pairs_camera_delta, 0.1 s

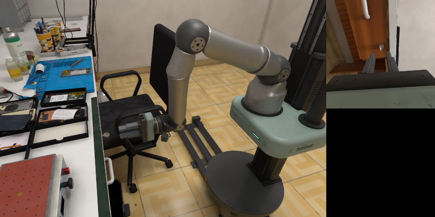R -156 91 822, -95 17 -25, 0 -82 -58, 27. Camera 614, 0 -82 -57

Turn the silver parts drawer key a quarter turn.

position x=-9 y=+2 z=-3 rotation rx=+0.0 ry=+0.1 rz=+0.0
